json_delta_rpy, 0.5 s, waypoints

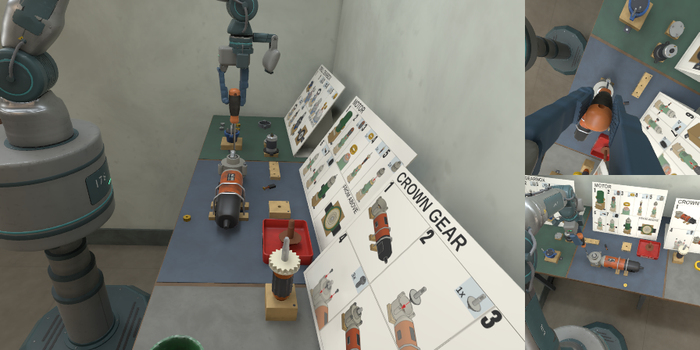R 567 89 246, -1 -2 -100, 99 16 -2, 31. Base. Camera 586 -845 513, 6 87 -48, 100 -4 4

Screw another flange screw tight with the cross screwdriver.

{"arm": {"position": {"x": -15.2, "y": 8.3, "z": 0.3}, "rotation": {"roll": 1.0, "pitch": 0.3, "yaw": 66.3}, "grip": 0.24}, "base": {"forward": 0.1, "left": -0.2, "turn_left": 0.0}}
